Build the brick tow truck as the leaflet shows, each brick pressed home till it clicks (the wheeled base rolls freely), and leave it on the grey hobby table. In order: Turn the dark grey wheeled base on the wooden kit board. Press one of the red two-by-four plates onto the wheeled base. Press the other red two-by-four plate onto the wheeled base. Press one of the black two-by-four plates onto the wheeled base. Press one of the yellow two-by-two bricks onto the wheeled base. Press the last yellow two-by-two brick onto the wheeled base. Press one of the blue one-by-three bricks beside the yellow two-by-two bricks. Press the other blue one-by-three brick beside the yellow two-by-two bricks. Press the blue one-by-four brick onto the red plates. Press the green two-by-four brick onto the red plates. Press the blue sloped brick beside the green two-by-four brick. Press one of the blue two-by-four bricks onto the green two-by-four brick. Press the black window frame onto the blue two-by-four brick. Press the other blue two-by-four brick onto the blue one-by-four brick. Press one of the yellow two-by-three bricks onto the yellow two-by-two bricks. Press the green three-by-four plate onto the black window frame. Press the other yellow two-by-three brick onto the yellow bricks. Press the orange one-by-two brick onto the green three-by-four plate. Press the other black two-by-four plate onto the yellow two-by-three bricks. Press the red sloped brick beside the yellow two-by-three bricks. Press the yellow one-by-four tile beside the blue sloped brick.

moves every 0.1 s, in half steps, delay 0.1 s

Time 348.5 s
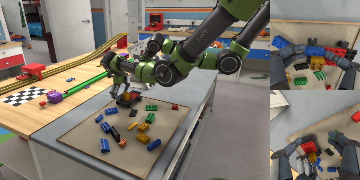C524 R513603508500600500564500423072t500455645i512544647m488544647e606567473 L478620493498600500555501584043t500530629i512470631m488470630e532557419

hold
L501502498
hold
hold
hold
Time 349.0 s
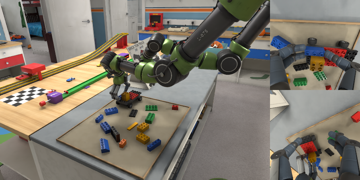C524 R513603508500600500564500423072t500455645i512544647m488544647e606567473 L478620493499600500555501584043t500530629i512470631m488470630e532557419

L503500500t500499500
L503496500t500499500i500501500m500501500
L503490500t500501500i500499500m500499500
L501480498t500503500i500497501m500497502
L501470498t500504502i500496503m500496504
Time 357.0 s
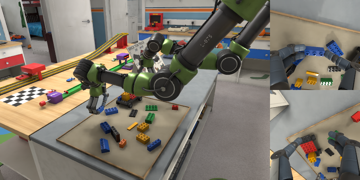C524 R513603507500600500564500423072t500455645i512544647m488544647e606567473 L456616455500600500540500592043t500530629i512470631m488469631e528562402

L597462584500516500500
L599474588500518500500
L601480589500518500500
L600492586501516498500
L597510584501514498500
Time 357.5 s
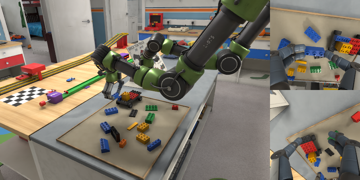C524 R513603508500600500564500423072t500455645i512544647m488544647e606567473 L474607472499600499550501587043t500530629i512470631m488469631e536564407

L579530568501510498500
L552546544
L525546519
L509536504
L503520500
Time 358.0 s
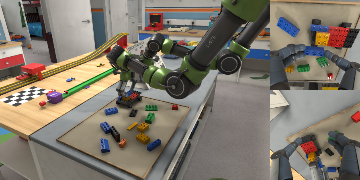C524 R513603508500600500564500423072t500455645i512544647m488544647e606567473 L488613484500600499555500583043t500530629i512470631m488469631e541565411

hold
hold
hold
L500512507500500503500
L498524513502500504500
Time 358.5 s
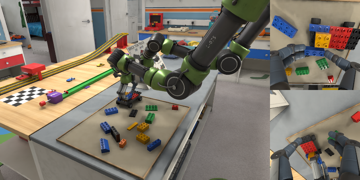C524 R513603508500600500564500423072t500455645i512544647m488544647e606567473 L488616484500600500556500583043t500530629i512470631m488469631e541566411

L499526514
L500518510
L501508506
L502504501
L500504500
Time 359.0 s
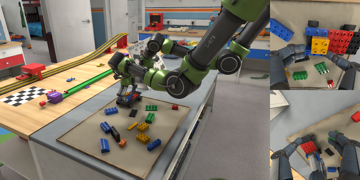C524 R513603508500600500564500423072t500455645i512544647m488544647e606567473 L488620487499600501556500583043t500530629i512470631m488469631e541565412

L501504498
hold
hold
hold
Lt500499500i500502499m500501500
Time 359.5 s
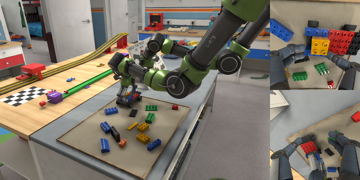C524 R513603508500600500564500423072t500455645i512544647m488544647e606567473 L488620486499600501556500583043t500530629i512470631m488469631e541565412

L503496500t500499500i500501500m500501500
L503488500t500501500i500499500m500499500
L503480500t500503500i500497501m500497502
L502468501t500504502i500496503m500496504
L501460498t500507507i500494507m500494508
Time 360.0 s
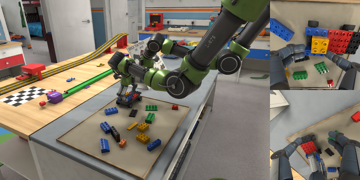C524 R513603508500600500564500423072t500455645i512544647m488544647e606567473 L488619487499600501555500583047t500532629i512468631m488467632e541565411

L501450498t500510515i500489515m500492513
L497444490496498502500m500495510
L481444465487500508500t500506508i500495507m500495507
L466452439475500513500t500503503
L468478440476500512500
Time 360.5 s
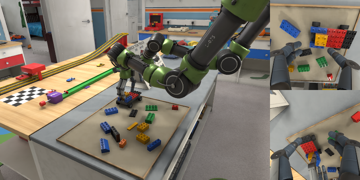C524 R513603508500600500564500423072t500455645i512544647m488544647e606567473 L486609484496600497555504583070t500544645i512456646m488457646e541565412

L479504459
L492516481
hold
hold
hold
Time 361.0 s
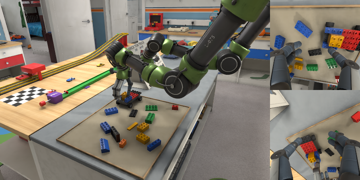C524 R513603508500600500564500423072t500455645i512544647m488544647e606567473 L482609477492599488555514582072t500545645i512456646m488456647e540565411

hold
L502502501499500502500
L502508501499502502500
L502512501
L503514500
L503514500
L503514500
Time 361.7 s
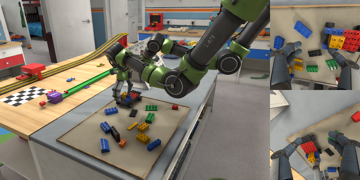C524 R513603508500600500564500423072t500455645i512544647m488544647e606567473 L482611477492599488555515582072t500545645i512456646m488456647e540565411

L501516498499500502500t500501500
L501516498
hold
Lt500502501
L502508497
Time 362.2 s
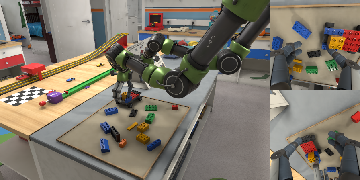C524 R513603507500600500564500423072t500455645i512544647m488544647e606567473 L482612477492599489556514582071t500544645i512456646m488456647e540565411

L502502497
L502496497t500502501
L501492498t500502501
L501482498
L503472500
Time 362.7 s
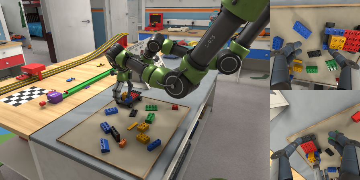C524 R513603508500600500564500423072t500455645i512544647m488544647e606567473 L482611477492599488556514582073t500546646i512456646m488456647e540565411

L504474498t500499500
hold
hold
hold
hold
L506494472508514509500t500493491i500509489m500508489
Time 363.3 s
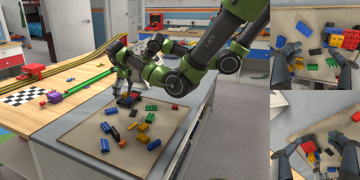C524 R513603508500600500564500423072t500455645i512544647m488544647e606567473 L482608477491599488555515582073t500546646i512456646m488456647e540565412

L510488440515532517500t500489485i500512484m500512484
L516484399523560533500t500489485i500511486m500511486
L519480376525582547500t500489491i500510493m500510493
L524480370518596562500t500489496i500510498m500510498
L526480374508600572500t500490499i500511500m500511499
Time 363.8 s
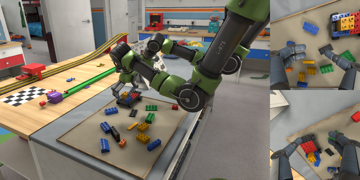C524 R513603507500600500564500423072t500455645i512544647m488544647e606567473 L484605462472596506576519562041t500530630i512472631m488472631e550571400

L524482383492598577500t500495500i500505500m500505500
L523484387475594579500t500495500i500504500m500505500
L521484390456592575500t500498499i500502499m500502499
R501500496500502500500 L520484392441588568500t500491495i500507497m500507497
R502502474502516501500 L517482395426586557500t500498499i500502499m500502499
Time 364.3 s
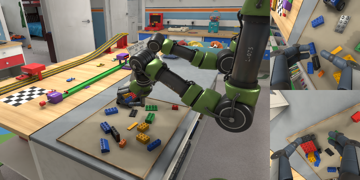C524 R513603508500600500564500423072t500455645i512544647m488544647e606567473 L487602439439574529577564500023t500521629i512481630m488481630e574577380

R504504445502534504500 L516482397415582549500t500493497i500505498m500505498
R506508409504562508500 L513482400407580537500t500502503i500498502m500498502
R506510384502586514500 L513482400402580526500
R507512375501604521500 L511480403402580511500
R506512379499612532500 L511480403404580495500
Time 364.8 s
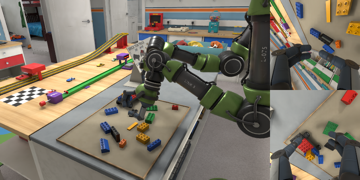C524 R514604493496600501534503406072t500455645i512544647m488544647e606567468 L490598418434571525535558427019t500519629i512483630m488482631e587576371

R508512390494612541500 L507480405407582477500
R509510399487608550500 L507480405413584462500
R510510407479602557500 L507478402424588452500
R511510413470598563500 L506478396434592445500
R510508417462594564500 L510476384448598443500
